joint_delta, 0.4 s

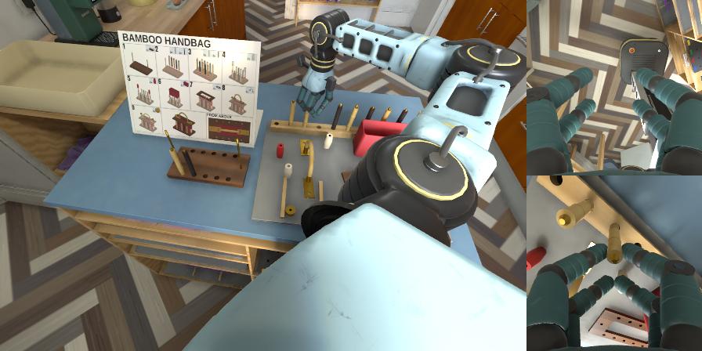R joints 95 99 -100 89 -91 85 -84, 348 -595 114, 0 0 -100, -29 -96 0, 10, tips 18 -12 131, 19 13 131, -19 7 129, -19 -8 129. L joints 155 67 -118 116 -54 109 -41, 343 279 370, 0 0 -100, 0 -100 0, 40, tips 19 28 131, 19 -28 131, -19 -28 131, -19 28 131. Torso joints 758. Base. Head -51 54. Camera 99 -58 568, 37 -45 -81, -77 -63 0

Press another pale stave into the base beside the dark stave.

R510502525503498535500490t500522488i500467480m500474483r500527483 L500500500500500500500501t500499500i500501500m500501500r500499500 B500500500
